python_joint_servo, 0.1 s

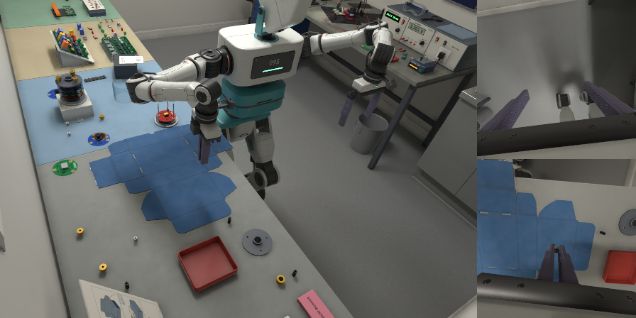R joints 85 77 -62 105 -86 113 123, 392 -426 159, 0 -1 -100, 100 -8 0, 9. L joints 122 29 -104 81 -63 97 -129, 490 155 234, 0 0 -100, 0 -100 0, 128. Torso joints 296. Base. Camera 1128 -828 948, -59 44 -68, 50 86 11
right.servo_j([1.481, 1.339, -1.086, 1.828, -1.496, 1.964, 2.143])
right.gripper.move(0.009)
left.servo_j([2.136, 0.505, -1.807, 1.422, -1.094, 1.694, -2.253])
left.gripper.move(0.128)
torso.move(0.296)
base.move(0.000, 0.000, 0.000)

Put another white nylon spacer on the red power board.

right.servo_j([1.470, 1.297, -1.081, 1.898, -1.471, 1.950, 2.391])
right.gripper.move(0.000)
